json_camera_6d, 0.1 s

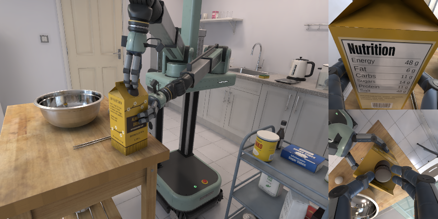R -97 -88 609, -15 92 36, -9 35 -93, 32, tips 0 -25 145, 12 23 146, -12 25 147. L -113 12 679, -70 43 -58, -71 -28 65, 88, tips 0 54 146, 12 -51 147, -12 -51 147. Camera 386, 5 -93 -36
{"right": {"position": [-0.097, -0.088, 0.609], "rotation": [0.985, 0.167, -0.030, -0.088, 0.351, -0.932], "gripper": 0.032, "thumb": [0.000, -0.025, 0.145], "index": [0.012, 0.023, 0.146], "middle": [-0.012, 0.025, 0.147]}, "left": {"position": [-0.113, 0.012, 0.679], "rotation": [-0.117, -0.860, -0.497, -0.708, -0.279, 0.648], "gripper": 0.088, "thumb": [0.000, 0.054, 0.146], "index": [0.012, -0.051, 0.147], "middle": [-0.012, -0.051, 0.147]}}

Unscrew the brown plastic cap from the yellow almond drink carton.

{"right": {"position": [-0.097, -0.088, 0.609], "rotation": [0.943, 0.240, -0.230, -0.302, 0.327, -0.896], "gripper": 0.034, "thumb": [0.000, -0.026, 0.145], "index": [0.012, 0.024, 0.146], "middle": [-0.012, 0.026, 0.147]}, "left": {"position": [-0.113, 0.015, 0.678], "rotation": [-0.117, -0.858, -0.499, -0.710, -0.279, 0.647], "gripper": 0.073, "thumb": [0.000, 0.019, 0.142], "index": [0.012, -0.021, 0.144], "middle": [-0.012, -0.021, 0.144]}}
